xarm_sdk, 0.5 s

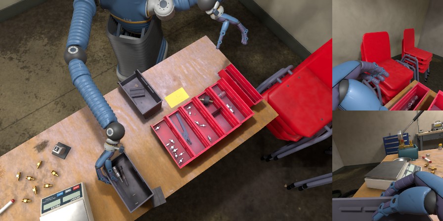R 1145 251 98, 67 47 -57, 62 -78 9, 7, tips 17 27 145, 24 48 143, 5 49 142, -10 50 138. L 400 666 278, 67 33 -67, 42 -91 -2, 116, tips 15 27 139, 23 -111 142, 6 -111 142, -11 -112 137. Camera 1108 508 1138, -33 -8 -94, -23 97 0
right.set_servo_cartesian([1144.8, 251.3, 97.8, 170.9, -54.8, 46.1])
right.set_gripper_position(50)
right.move_thumb(16.9, 26.9, 145.1)
right.move_index(23.6, 48.2, 142.9)
right.move_middle(5.4, 49.2, 142.3)
right.move_ring(-10.0, 50.5, 137.9)
left.set_servo_cartesian([399.7, 665.5, 278.4, -178.6, -48.0, 24.1])
left.set_gripper_position(850)
left.move_thumb(15.1, 26.9, 138.8)
left.move_index(23.0, -110.8, 142.2)
left.move_middle(6.0, -110.9, 142.1)
left.move_ring(-10.5, -111.6, 137.4)

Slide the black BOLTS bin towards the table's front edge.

right.set_servo_cartesian([1117.4, 229.5, 92.0, 171.8, -54.4, 44.2])
right.set_gripper_position(0)
right.move_thumb(15.3, 40.5, 144.6)
right.move_index(20.6, 37.1, 137.9)
right.move_middle(5.3, 43.3, 140.0)
right.move_ring(-10.6, 47.5, 136.7)
left.set_servo_cartesian([400.0, 665.6, 278.8, -178.5, -48.1, 24.1])
